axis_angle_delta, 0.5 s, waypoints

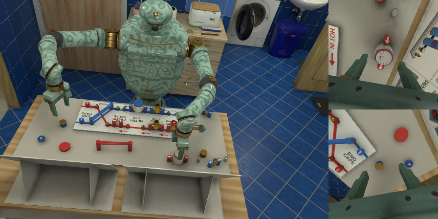R 551 -385 175, 0 2 -100, 92 -38 -1, 69. L 663 171 91, 0 1 -100, 100 7 0, 69. Base. Camera 1419 24 1045, -73 5 -68, -3 99 11

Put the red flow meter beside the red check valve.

right position: 0.7 -2.4 -0.2; rotation: -0.24 0.02 -0.97 2.1
left position: 0.0 0.0 0.0
base: 0.0 0.0 0.0
